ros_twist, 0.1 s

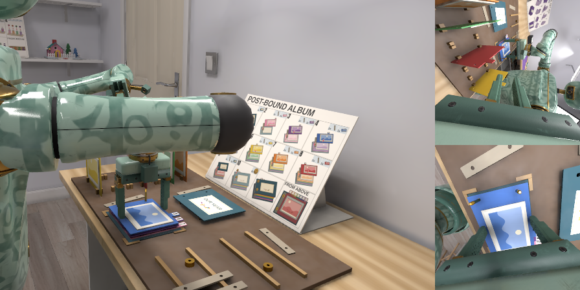R 399 -5 41, 0 0 -100, 100 1 0, 92. L 468 337 203, -25 -88 -41, -32 -33 89, 22. Camera 111 -741 401, 53 81 -25, 84 -54 5

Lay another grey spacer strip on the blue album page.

right_twist: {linear: {x: 0.005, y: 0.029, z: 0.100}, angular: {x: 0.00, y: 0.00, z: 0.40}}
right_gripper: {position: 0.098}
left_twist: {linear: {x: 0.065, y: 0.022, z: -0.023}, angular: {x: 0.08, y: -0.63, z: -0.22}}
left_gripper: {position: 0.022}
